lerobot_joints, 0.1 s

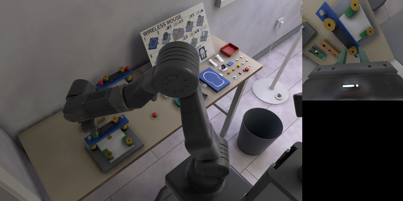R joints -44 26 89 0 65 166, 430 267 130, 0 0 -100, -85 53 0, 36. Torso joints 365. Base. Camera -125 396 945, 51 -38 -77, -62 -79 -2
{"j1.pos": -43.9, "j2.pos": 26.4, "j3.pos": 88.9, "j4.pos": 0.1, "j5.pos": 64.7, "j6.pos": 165.9, "grip.pos": 33, "t1.pos": 365.4, "forward.pos": 0.0, "left.pos": 0.0, "turn_left.pos": 0.0}

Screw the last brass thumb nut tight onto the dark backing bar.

{"j1.pos": -43.9, "j2.pos": 26.5, "j3.pos": 88.9, "j4.pos": 0.1, "j5.pos": 64.7, "j6.pos": 163.9, "grip.pos": 37, "t1.pos": 365.3, "forward.pos": 0.1, "left.pos": -0.1, "turn_left.pos": 0.0}
